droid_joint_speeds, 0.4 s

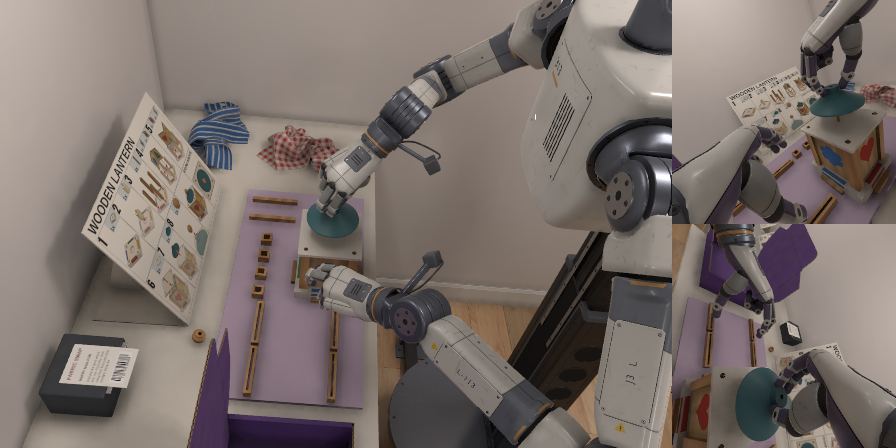R joints 31 33 -56 128 19 -77 14, 447 -52 231, 27 -14 -95, 64 77 6, 21, tips 15 27 124, 24 63 125, 6 63 125, -10 40 62, -20 38 55. L joints 2 48 -40 122 18 -31 42, 429 104 160, 17 -42 -89, -88 35 -33, 82, tips 15 2 124, 24 -95 125, 7 -95 125, -10 -40 66, -21 -39 60. Torso joints 857. Base. Camera 477 733 997, -3 -69 -72, -100 -4 8

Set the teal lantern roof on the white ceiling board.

[-0.04, 0.01, -0.02, -0.03, -0.04, 0.06, 0.00, 0.93, 0.000, 0.000, 0.000, 0.000, 0.000, 0.000, 0.000, 0.000, 0.000, 0.000, 0.000, 0.000, 0.000, 0.000, 0.000, 0.00, 0.00, 0.00, 0.00, 0.00, 0.00, 0.00, 0.15, 0.000, 0.000, 0.000, 0.000, 0.000, 0.000, 0.000, 0.000, 0.000, 0.000, 0.000, 0.000, 0.000, 0.000, 0.000, 0.000, 0.000, 0.000, 0.000]
